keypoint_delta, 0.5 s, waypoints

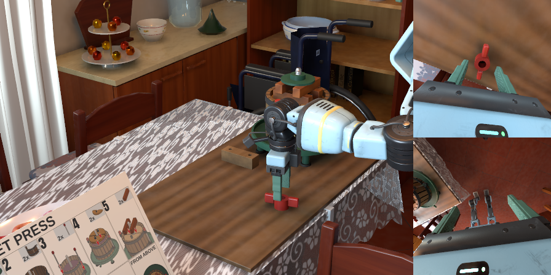R 633 488 2079, 0 100 0, 80 0 60, 110. L 170 839 1479, 1 100 0, 39 -1 92, 61. Base. Camera 906, -1 42 91, 100 3 0

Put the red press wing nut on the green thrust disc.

L499538501500500501501500500 B500500500
